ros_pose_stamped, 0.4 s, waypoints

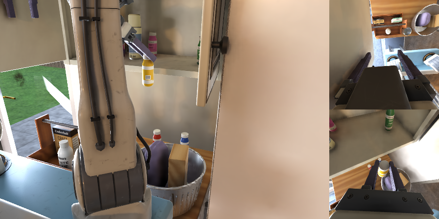R 687 -65 1454, 64 -40 -65, -53 -85 -1, 29. L 533 255 1575, 0 0 -100, 0 -100 0, 80. Camera 14 -384 1574, 86 34 -37, 37 -93 1
right_pose: {position: {x: 0.6868, y: -0.0648, z: 1.4541}, orientation: {x: 0.873, y: -0.253, z: 0.402, w: 0.113}}
right_gripper: {position: 0.0292}
left_pose: {position: {x: 0.5332, y: 0.2547, z: 1.5746}, orientation: {x: 1.000, y: 0.000, z: 0.000, w: 0.000}}
left_gripper: {position: 0.0800}

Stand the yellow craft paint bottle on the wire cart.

right_pose: {position: {x: 0.6921, y: 0.0075, z: 1.3040}, orientation: {x: 0.859, y: -0.297, z: 0.394, w: 0.135}}
right_gripper: {position: 0.0002}
left_pose: {position: {x: 0.5331, y: 0.2548, z: 1.5747}, orientation: {x: 1.000, y: 0.000, z: 0.000, w: 0.000}}
